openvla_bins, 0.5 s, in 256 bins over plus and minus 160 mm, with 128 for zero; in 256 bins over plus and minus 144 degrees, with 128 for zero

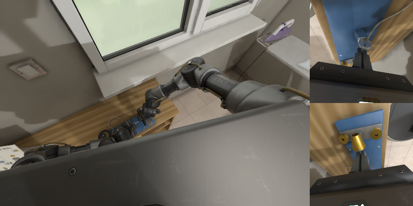R -93 118 816, -28 38 88, 49 85 -20, 2. L -145 146 810, 15 -16 98, -44 -89 -8, 3. Base. Camera 848, 0 -44 -90

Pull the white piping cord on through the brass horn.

129 127 126 128 128 128 54 128 128 128 128 128 128 1 128 128 128
